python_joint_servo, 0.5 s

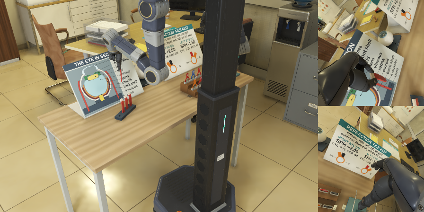R joints 95 23 -57 129 41 -103 -12, 350 -347 348, 0 0 -100, 100 0 0, 96, tips 15 -12 123, 21 106 124, 4 106 125, -13 107 122, -28 104 102. L joints 19 3 1 108 28 -87 -48, 424 231 217, 0 0 -100, -85 53 0, 5, tips 15 -32 125, 15 -60 126, 6 -45 64, -10 -42 57, -22 -41 52. Torso joints 780. Base. Camera -973 886 891, 71 -47 -52, -56 -83 -2
right.servo_j([1.659, 0.405, -0.989, 2.252, 0.707, -1.790, -0.207])
right.gripper.move(0.096)
right.move_thumb(0.015, -0.012, 0.123)
right.move_index(0.021, 0.106, 0.124)
right.move_middle(0.004, 0.106, 0.125)
right.move_ring(-0.013, 0.107, 0.122)
right.move_little(-0.028, 0.104, 0.102)
left.servo_j([0.333, 0.056, 0.021, 1.881, 0.494, -1.513, -0.832])
left.gripper.move(0.005)
left.move_thumb(0.015, -0.032, 0.125)
left.move_index(0.015, -0.060, 0.126)
left.move_middle(0.006, -0.045, 0.064)
left.move_ring(-0.010, -0.042, 0.057)
left.move_little(-0.022, -0.041, 0.052)
torso.move(0.780)
base.move(0.000, 0.000, 0.000)

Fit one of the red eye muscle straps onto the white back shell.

right.servo_j([1.661, 0.405, -0.988, 2.252, 0.708, -1.790, -0.208])
left.servo_j([0.271, 0.043, -0.030, 1.893, 0.427, -1.446, -0.697])
left.gripper.move(0.000)
left.move_thumb(0.016, -0.040, 0.122)
left.move_index(0.016, -0.053, 0.124)
left.move_ring(-0.011, -0.042, 0.057)
left.move_little(-0.021, -0.041, 0.052)
